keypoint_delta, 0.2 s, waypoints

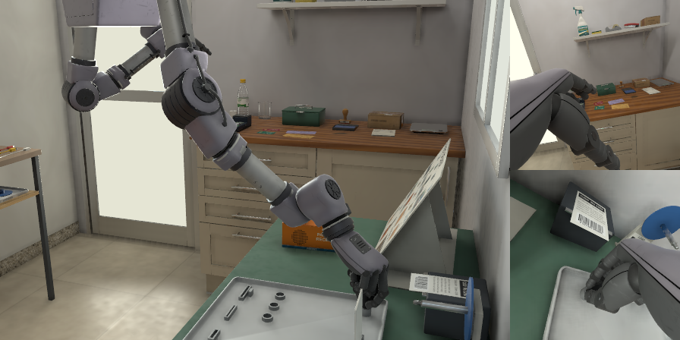R 219 512 922, 0 100 0, 77 0 -63, 4, tips 15 36 124, 21 53 124, 5 57 125, -11 40 61, -27 38 56. L -184 98 1850, 58 77 26, -14 41 -90, 96, tips 15 13 123, 26 -106 124, 5 -107 125, -16 -106 122, -40 -102 103. Base. Camera 550, 0 26 97, 100 1 0

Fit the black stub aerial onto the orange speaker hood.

R499466511505500496498500501t501512497i500495498m500493497r500501496l500501497 Lt499500500i500501500 B500500500
